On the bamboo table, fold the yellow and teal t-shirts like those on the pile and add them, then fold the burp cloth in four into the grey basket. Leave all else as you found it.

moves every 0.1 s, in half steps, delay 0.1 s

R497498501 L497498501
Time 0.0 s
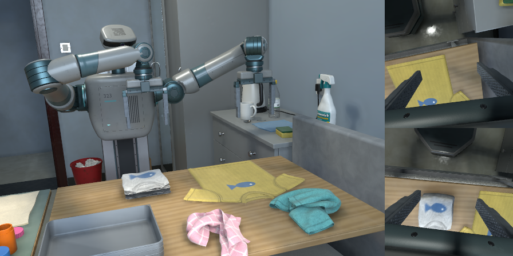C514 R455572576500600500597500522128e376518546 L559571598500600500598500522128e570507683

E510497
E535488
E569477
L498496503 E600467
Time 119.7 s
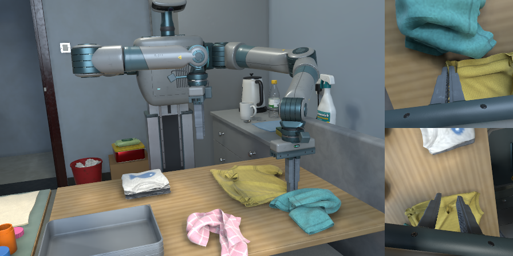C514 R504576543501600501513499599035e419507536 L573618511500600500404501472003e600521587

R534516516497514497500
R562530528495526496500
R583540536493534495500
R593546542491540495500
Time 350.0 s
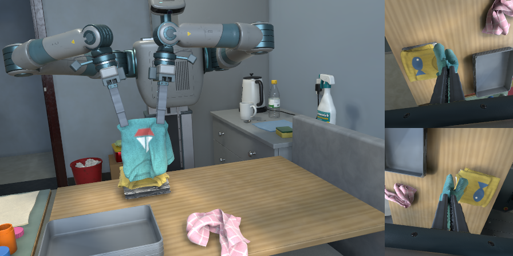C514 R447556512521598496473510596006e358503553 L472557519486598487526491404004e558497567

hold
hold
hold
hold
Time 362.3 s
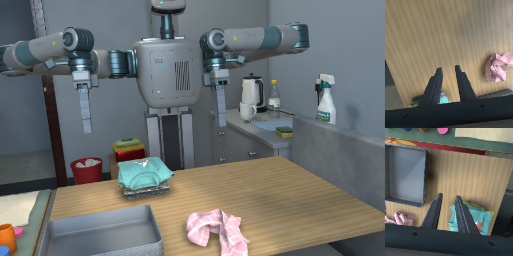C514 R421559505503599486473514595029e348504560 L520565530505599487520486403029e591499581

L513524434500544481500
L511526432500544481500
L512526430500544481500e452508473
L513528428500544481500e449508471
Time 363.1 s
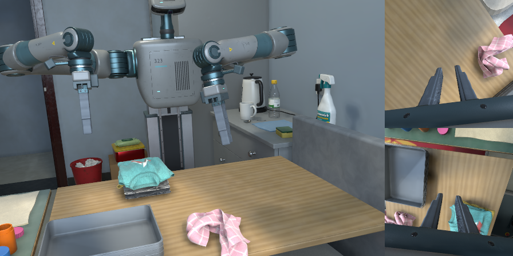C514 R421559505503599486473514595029e348504560 L524574507518597484472490405029e577502573

L510532425498546480500
L510534425498546482500
L510534425495544483500
L510534423490544486500
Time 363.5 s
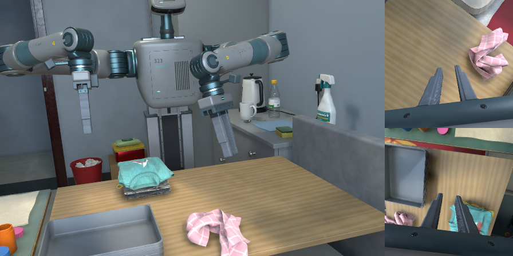C514 R421559505503599486473514595029e348504560 L525579495524595479448494415029e569505569

L508536422485544488500e478526490
L509538420482544491500
L507540420481544493500
L507542420481546493500
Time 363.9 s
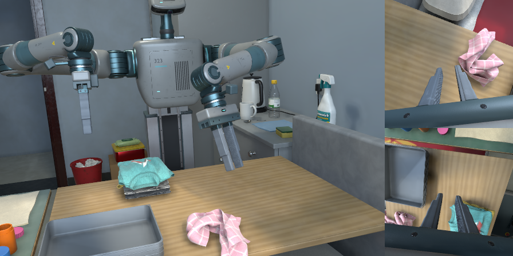C514 R421559505503599486473514595029e348504560 L526585482524592469429495430029e565509568

L506544417481546493500
L504544417479546493500
L502546416479544493500
L502546416479544493500
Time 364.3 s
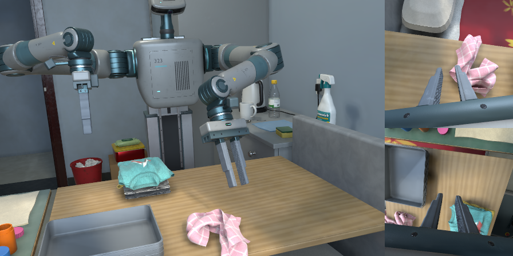C514 R421559505503599486473514595029e348504560 L527592469518588455413493450029e564516567

L502546416481544493500
L504540427483538494500
L504532442485530495500
L502518465
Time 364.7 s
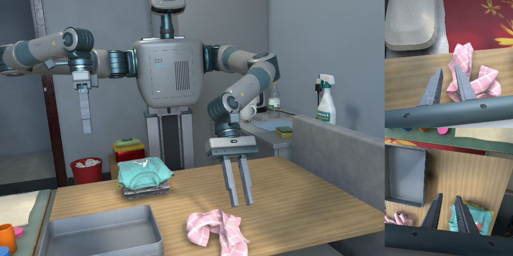C514 R421559505503599486473514595029e348504560 L527599457511583445405493470029e561524567

L502506484494510500500
hold
hold
L501498503
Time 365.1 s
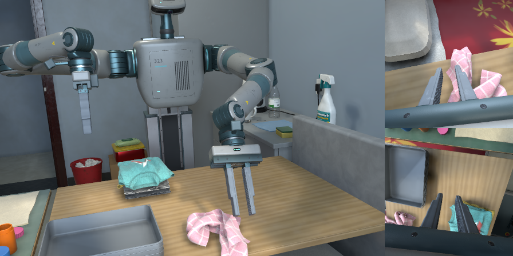C514 R421559505503599486473514595029e348504560 L528603451506580440402493481029e559528566

hold
L501498503498500499497
L501504498498500499497
L502514494
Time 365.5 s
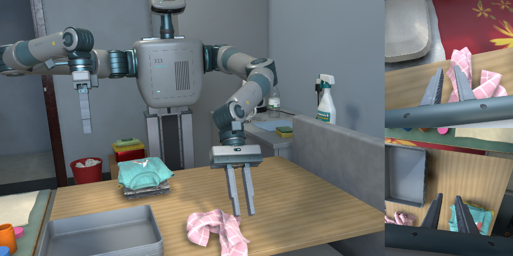C514 R421559505503599486473514595029e348504560 L528603451506580440402493481026e560528567

L503528491
L505538487
L505546485
L505548487500500500497
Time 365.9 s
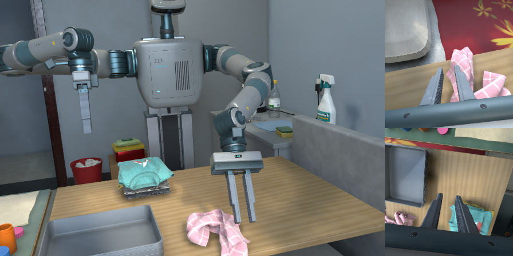C514 R421559505503599486473514595029e348504560 L528608448506580440402493481026e556531566

L503542491500500500497
L504534495
L503518499498500499500
hold
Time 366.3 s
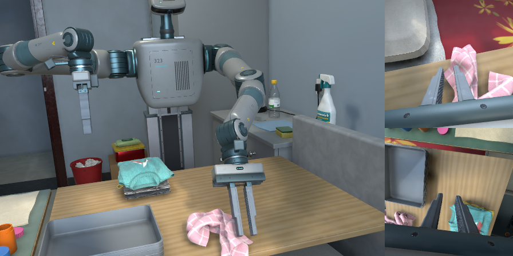C514 R421559505503599486473514595029e348504560 L528614446506580440402493481023e549537566

hold
hold
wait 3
L500496506
hold
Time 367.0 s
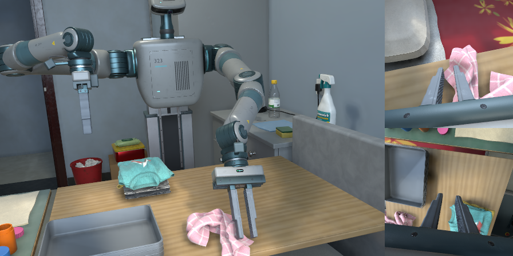C514 R421559505503599486473514595029e348504560 L528615446506579440402493481023e548538566

hold
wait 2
L503500503
L505502504
L506504502
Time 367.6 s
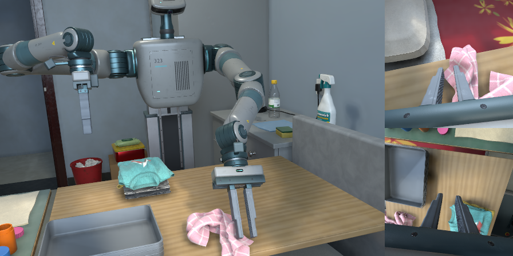C514 R421559505503599486473514595029e348504560 L528615446506579439402493481023e549538566

L504504501
L502504501
L502504501
L502504501
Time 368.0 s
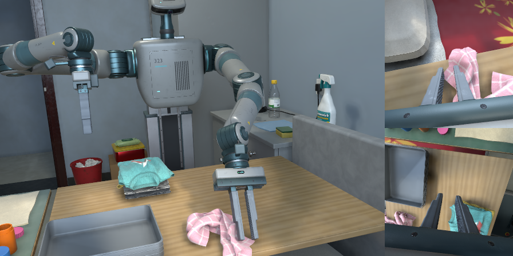C514 R421559505503599486473514595029e348504560 L529616445506579440402493482023e547539566

L502506501500500500496
L502508501
L499508502500500500496
R502498501 L497508503
